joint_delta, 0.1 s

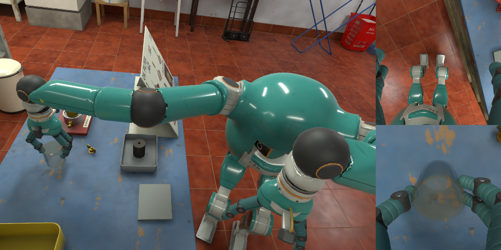R joints 134 51 112 70 69 81 -17, 414 -674 836, 0 -1 -100, -31 95 -1, 50, tips 0 -35 145, 12 32 147, -12 33 146. L joints 146 34 -75 70 -68 103 -18, 505 -51 1009, 0 0 -100, 0 -100 0, 126, tips 0 75 145, 12 -74 147, -12 -74 147. Torso joints 313. Base. Camera 799 -184 1479, -73 -15 -67, -33 93 15

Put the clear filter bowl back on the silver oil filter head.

R502500498499499502501484t500527492i500479494m500479495 B500500500
